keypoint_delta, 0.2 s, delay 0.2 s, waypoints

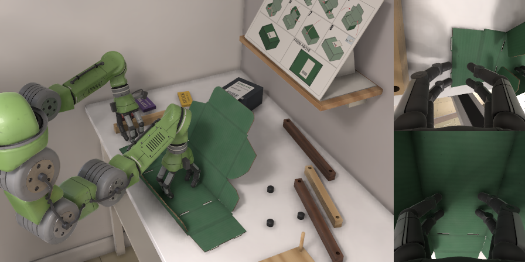R -56 1108 1218, 1 100 0, 80 -1 59, 68, tips 19 -41 147, 18 43 147, -18 41 147, -18 -40 146. L -217 1086 1447, 22 92 -31, 53 -38 -76, 27, tips 18 22 146, 18 -22 147, -18 -22 147, -18 21 146. Base. Camera 1125, 0 59 81, 100 0 0

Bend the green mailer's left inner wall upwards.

R498514497501500503494501497t500500500i500498500m500501500r500487501 L525517494490508506486504517t500500500i500500500m500500499r500500500 B500500500
